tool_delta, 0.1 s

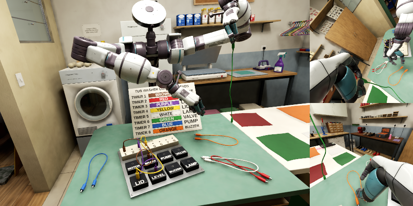R 205 373 827, 41 87 28, 55 1 -84, 17, tips 21 32 153, 23 84 155, 9 54 93. L 391 40 884, 28 95 -13, 40 1 92, 0, tips 25 -44 133, 27 -71 136, 9 -56 78. Base. Camera 536, -2 35 94, 100 7 0

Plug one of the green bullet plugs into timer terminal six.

R499503550501500497501t500499500i500500500m500500500 L512504540499501500500t501494497i501506496m500500500 B500500500
